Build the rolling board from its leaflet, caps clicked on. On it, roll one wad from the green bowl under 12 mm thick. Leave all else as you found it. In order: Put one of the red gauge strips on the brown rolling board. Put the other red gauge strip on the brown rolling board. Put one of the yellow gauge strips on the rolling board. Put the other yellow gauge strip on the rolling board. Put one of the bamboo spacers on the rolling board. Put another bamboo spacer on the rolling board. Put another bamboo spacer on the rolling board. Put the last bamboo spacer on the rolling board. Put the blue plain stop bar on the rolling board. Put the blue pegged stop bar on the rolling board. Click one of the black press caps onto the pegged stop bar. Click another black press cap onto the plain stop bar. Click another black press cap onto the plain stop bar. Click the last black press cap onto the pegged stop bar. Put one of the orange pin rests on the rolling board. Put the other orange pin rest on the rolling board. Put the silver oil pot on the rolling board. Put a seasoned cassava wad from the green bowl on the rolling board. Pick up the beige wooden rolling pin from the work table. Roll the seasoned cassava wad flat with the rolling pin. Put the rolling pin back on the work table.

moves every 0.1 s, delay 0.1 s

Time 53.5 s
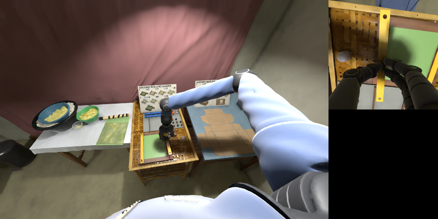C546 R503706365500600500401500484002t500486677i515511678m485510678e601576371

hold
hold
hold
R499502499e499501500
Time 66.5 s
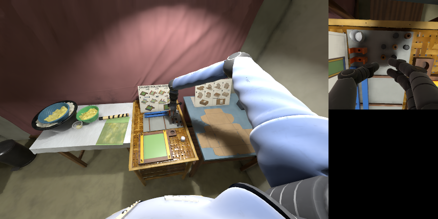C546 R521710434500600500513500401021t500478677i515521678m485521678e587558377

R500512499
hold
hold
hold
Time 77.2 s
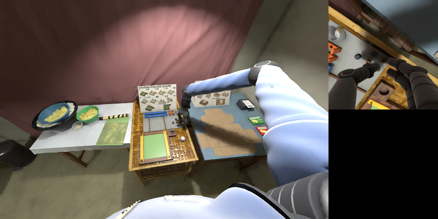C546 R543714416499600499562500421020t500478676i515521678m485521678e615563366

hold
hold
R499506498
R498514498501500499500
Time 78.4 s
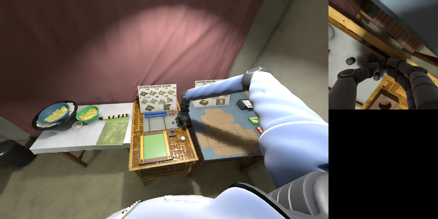C546 R543725416500600500562500421020t500479676i515521678m485520678e612569367

Rt500504500m500496500
Ri500496500m500496500
Rt500504500i500496500m500496500
Rt500504500i500496500m500496500
Rt500504500i500496500m500496500
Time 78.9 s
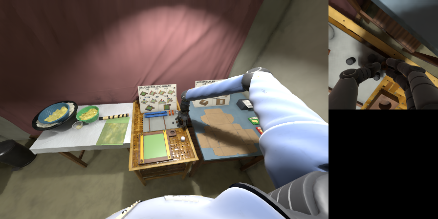C546 R543725416500600500562500421010t500483676i515516678m485516678e612569367

Rt500499500i500499500m500501500
Rt500502499i500498499m500498499
Rt500505497i500496498m500496498
Rt500506498
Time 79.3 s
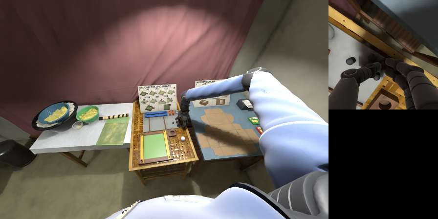C546 R543725416500600500562500421009t500484676i515515678m485515678e612569367

R499498499
R499492499
R499484499
R499472499
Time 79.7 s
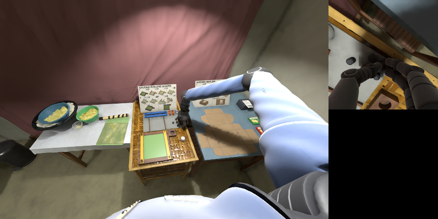C546 R543724416500600500562500421007t500485676i515515678m485514677e613569367

R499462497
R495459488e509477498
R489463477e509479497
R484477464e507490497
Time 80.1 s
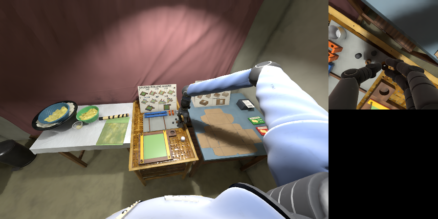C546 R542710414500600501562501421007t500485676i515515678m485514677e617560365

R481491455e504500498
R479499451e500505500
R479500450e498505501
R478499450e495507502
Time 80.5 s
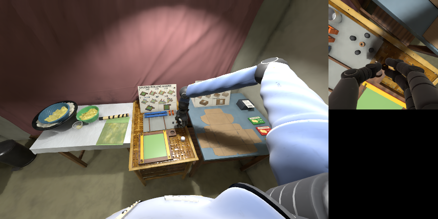C546 R533704394500600501562501421007t500485676i515515678m485514677e619558365

R478499450e493507503
R479499450e492509503
R479499450e491509504
R479499450e487510505
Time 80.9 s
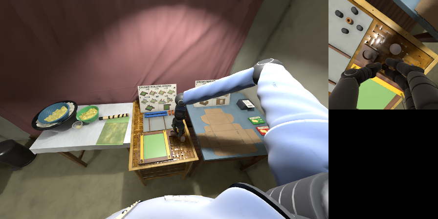C546 R525704373500600501562501421007t500485676i515515678m485514677e615561367

R479500450e483509507
R479499451
R478500450
R479499451
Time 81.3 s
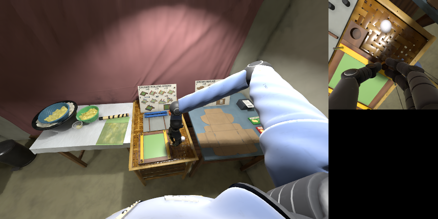C546 R516703352500600501562501421007t500485676i515515678m485514677e606565370

R480500454e475513508
R485506466e478514505
R491511480e488514502
R496508491e498510499
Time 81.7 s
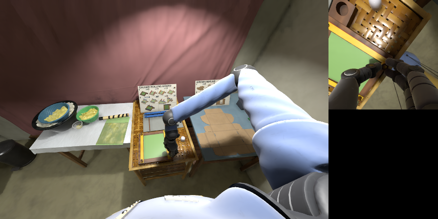C546 R509706336500600501562500421007t500485676i515515678m485514677e596571374

Re503503499
R500499499
hold
R499499499
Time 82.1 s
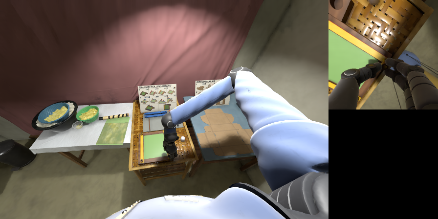C546 R508707335500600500562500421007t500485676i515515678m485514677e596572373

R499502499
R499506499
R499508499
R499508500
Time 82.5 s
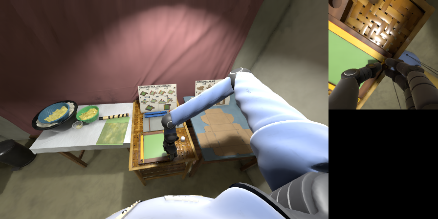C546 R508709335500600500562500421007t500485676i515515678m485514677e596574373

R499512499
R499517499
R500518499
R500516499t500503499m500498500
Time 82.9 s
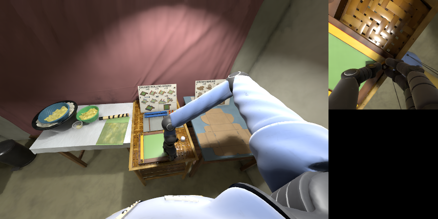C546 R508716335500600500562500421007t500485676i515515678m485514677e595579372

R500509498t500501500i500499500m500499500
R499502499t500499500i500501500m500501500
Rt500498500i500503500m500502500
R499499499t500497500i500504500m500504500
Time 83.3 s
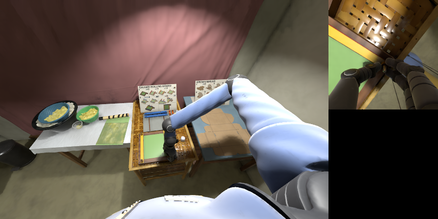C546 R508719335500600500562500421010t500483676i515516678m485515678e596581372

Rt500496500i500504500m500504500
hold
Rt500497500i500502500m500502500
hold
Rm500501500
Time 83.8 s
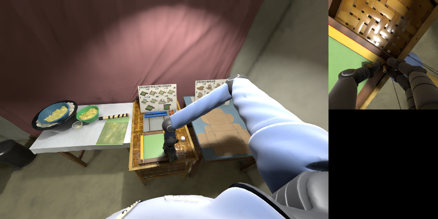C546 R508719335500600500562500421019t500478676i515520678m485520678e596581372

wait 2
R499488499e503491501
R500475500500501500500e505481502
R501465507500502500500t500504499i500497499m500498499e510473502
R504464515500505500500t500501500i500499500m500501500e515471500
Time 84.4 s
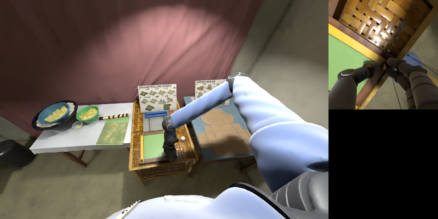C546 R508713335500600500561500421019t500478676i515520678m485520678e597574373

R508476531500509500500t500504499i500497499m500497499e522476496
R511490545499512500500t500507498i500495499m500494499e526486492
R513498551499514500500t500499501i500500501m500499501e524489492
R514499551500514500500t500497501i500502501e521493492
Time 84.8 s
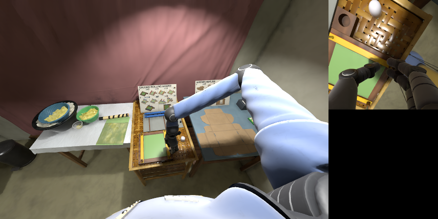C546 R512704351500600500549500413010t500484675i515516677m485516677e606566371

R513498551501514500500m500503501e519493493
R512498550501514500500
R513498551501514500500
R513499550500514500500
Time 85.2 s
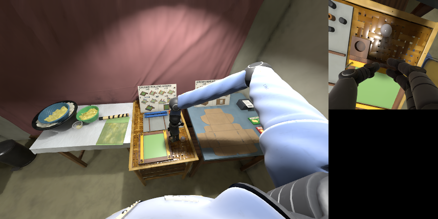C546 R518704373500600500530500404017t500480676i515519678m485519678e612563368

R513499550500514500500
R513498551501514500500e503497499
R513498550501514500500
R513498551501514500500
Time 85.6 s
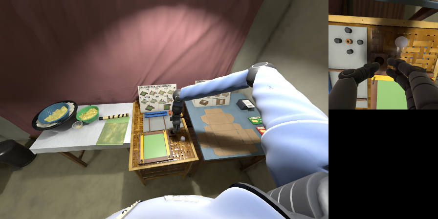C546 R524704395500600499509499400017t500480676i515519678m485519678e613562367

R513499550501514500500
R513499549501514500500
R511506544501512499500e488507504
R509514535501510499500e485511505
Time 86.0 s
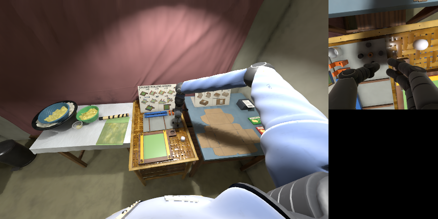C546 R531705417499600499488499401017t500480676i515519678m485519678e610565369

R504520521e487515503
R502521508501502500500e492516501
R500513501502501500500
hold
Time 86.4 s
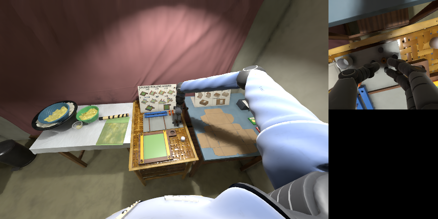C546 R533714425500600499481499402017t500480676i515519678m485519678e606569369

hold
hold
hold
hold
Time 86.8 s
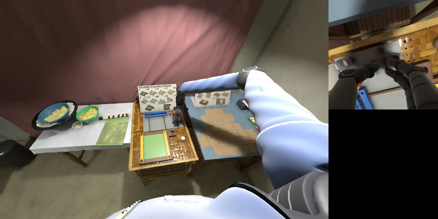C546 R533714425500600500480500402017t500480676i515519678m485519678e607569369

R498506499
R498514499500499500500
R498517499
R499515499
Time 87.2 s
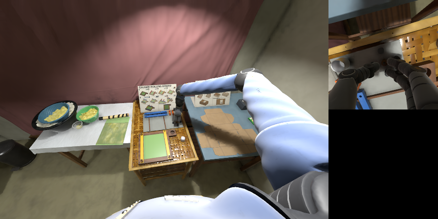C546 R532719425500600500481500402017t500480676i515519678m485519678e605573370

R500512499
R500510499
R499505499
hold
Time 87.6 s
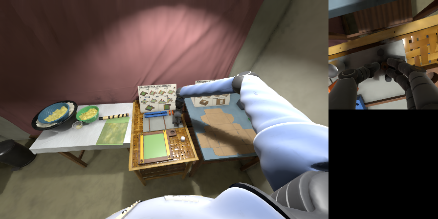C546 R532724425500600500481500402017t500480676i515519678m485519678e603576369

hold
R499498499t500504500i500496500m500496500
Rt500505500i500495500m500495500
Ri500495500m500495500
Rt500505500i500495500m500495500
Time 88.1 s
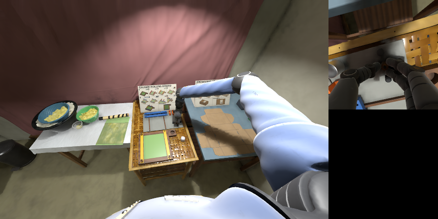C546 R532724425500600500481500402010t500483677i515515678m485515678e604576369

Rt500501500i500499500m500499500
Rt500504498i500497498m500497498
R499498499t500506497i500495498m500496498
R499492499
R499484499i500495498m500496499
